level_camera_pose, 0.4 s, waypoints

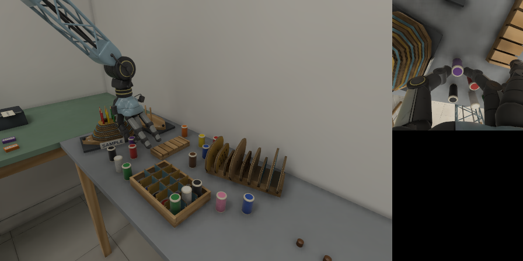R -259 416 746, 3 100 -1, 87 -3 -50, 25, tips 0 -25 176, 30 117 163, 0 22 178, -30 119 162. Base. Camera 477, 1 45 89, 100 -2 0
R435604437503600499587497450025t500500500i500500500m500500500r500500500 B500500500

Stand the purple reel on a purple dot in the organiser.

R436599436503600499587497450010t500507498i500488508m500489496r500487509 B499500500
